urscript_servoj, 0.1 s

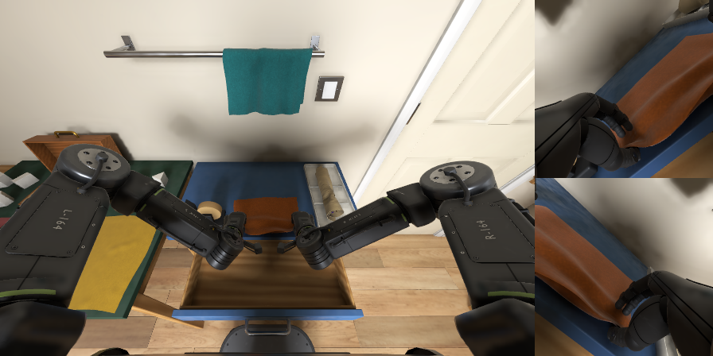R joints 85 32 -131 125 7 -81 123, 443 -99 817, 25 1 -97, 97 0 25, 23, tips 12 22 104, 20 57 105, 5 57 105, -8 34 55, -18 33 50. L joints 90 25 -136 125 12 -81 130, 441 88 817, 24 0 -97, -97 0 -24, 22, tips 13 -22 104, 20 -57 105, 5 -57 105, -8 -34 55, -18 -33 50. Torso joints 712. Base. Head 0 46. Camera 135 0 1383, 69 0 -72, 0 -100 0
servoj([1.4786, 0.5550, -2.2792, 2.1885, 0.1301, -1.4134, 2.1461]) # right
rq_move(183) # right
set_thumb([0.012, 0.022, 0.104]) # right
set_index([0.020, 0.057, 0.105]) # right
set_middle([0.005, 0.057, 0.105]) # right
set_ring([-0.008, 0.034, 0.055]) # right
set_little([-0.018, 0.033, 0.050]) # right
servoj([1.5728, 0.4309, -2.3805, 2.1767, 0.2072, -1.4119, 2.2761]) # left
rq_move(185) # left
set_thumb([0.013, -0.022, 0.104]) # left
set_index([0.020, -0.057, 0.105]) # left
set_middle([0.005, -0.057, 0.105]) # left
set_ring([-0.008, -0.034, 0.055]) # left
set_little([-0.018, -0.033, 0.050]) # left
set_torso([0.712])
set_base([0.000, 0.000, 0.0000])
set_head([-0.0006, 0.8026])

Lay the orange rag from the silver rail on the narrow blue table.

servoj([1.4859, 0.5512, -2.2861, 2.1900, 0.1330, -1.4129, 2.1529]) # right
rq_move(161) # right
set_thumb([0.012, 0.016, 0.104]) # right
set_index([0.020, 0.063, 0.105]) # right
set_middle([0.005, 0.063, 0.105]) # right
set_little([-0.017, 0.033, 0.050]) # right
servoj([1.5765, 0.4243, -2.3881, 2.1783, 0.2023, -1.4186, 2.2866]) # left
rq_move(163) # left
set_thumb([0.013, -0.016, 0.104]) # left
set_index([0.020, -0.063, 0.105]) # left
set_middle([0.005, -0.063, 0.105]) # left
set_little([-0.017, -0.033, 0.049]) # left
set_torso([0.713])
set_base([0.000, 0.000, 0.0002])
